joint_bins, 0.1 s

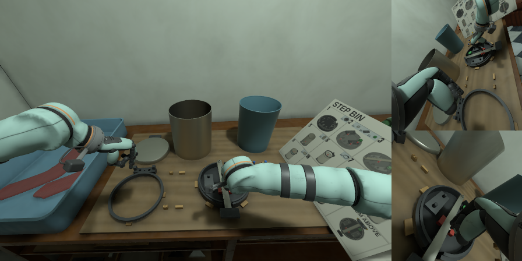R joints 91 33 -82 99 71 -85 105, 528 33 861, 0 -1 -100, 97 25 0, 0, tips 18 37 68, 14 40 105, 5 36 63. L joints 11 101 13 128 115 -67 34, 421 299 1016, 0 0 -100, -87 50 0, 0, tips 18 -37 67, 14 -41 105, 5 -36 62. Torso joints 195. Base. Camera 182 25 1333, 79 24 -56, 26 -96 -5

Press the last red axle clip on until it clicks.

129 125 128 126 128 127 129 0 128 128 128 128 128 128 128 128 128 128 128 128 128 128 128 128 0 128 128 128 128 128 128 128 128 128 128 128 128 128
